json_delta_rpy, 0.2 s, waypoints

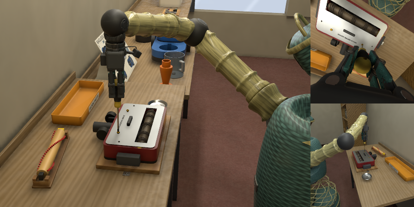R 684 -116 204, 0 0 -100, -14 99 0, 31. Camera 432 1051 744, 9 -89 -44, -99 -11 2

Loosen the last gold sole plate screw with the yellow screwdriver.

{"arm": {"position": {"x": 0.4, "y": -1.5, "z": -3.2}, "rotation": {"roll": 0.0, "pitch": 0.0, "yaw": 4.2}, "grip": 0.19}}
